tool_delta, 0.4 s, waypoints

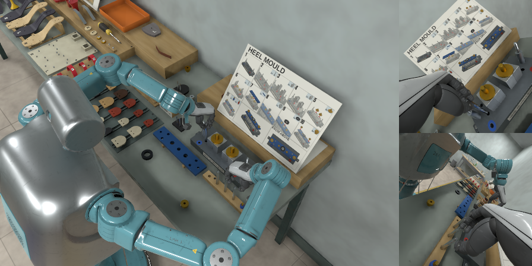R 118 1048 628, -6 100 6, -66 -9 75, 29, tips 15 24 124, 23 69 126, 7 69 125. L 19 1044 883, 7 100 4, -85 9 -52, 1, tips 15 -38 125, 24 -53 126, 7 -54 126. Base. Camera 1176, 0 78 63, 100 1 0

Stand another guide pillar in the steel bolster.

R501500510500500500489t501506500i500494500m500495500 L501501503500500500499t501493498i499504499m500503499 B500501500
